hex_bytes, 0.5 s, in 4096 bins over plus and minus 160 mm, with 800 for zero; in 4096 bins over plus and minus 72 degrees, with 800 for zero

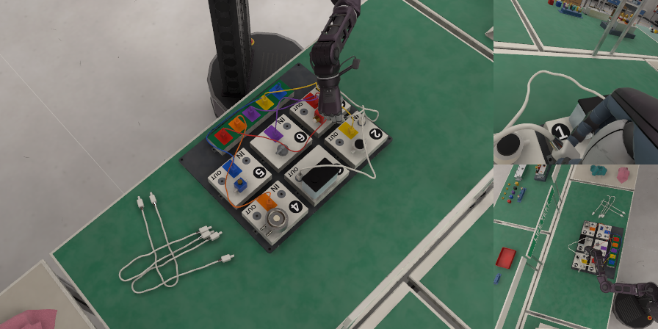R 198 1315 786, 27 96 -3, -12 0 -99, 5, tips 13 26 104, 14 49 106, 5 38 53, -8 36 47, -18 35 43. Base. Camera 1486, -5 90 44, 100 5 0

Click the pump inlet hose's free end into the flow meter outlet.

764866AE5787AEE8BFFFF800800800800800800800800800800800800800800800800800800
